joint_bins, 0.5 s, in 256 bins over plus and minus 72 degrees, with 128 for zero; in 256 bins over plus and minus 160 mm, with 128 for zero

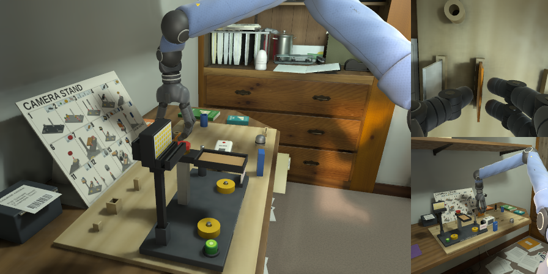R joints 4 126 -25 98 -67 35 -37, 473 -836 76, -4 3 -100, -66 75 5, 16, tips 0 -20 177, 15 19 178, -15 19 178. Torso joints 413. Base. Camera 913 -4 461, -51 -77 -39, -83 56 0

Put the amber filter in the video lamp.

128 128 128 128 128 128 128 3 128 135 128 128 122 128 128 121 128 128 128 128 128
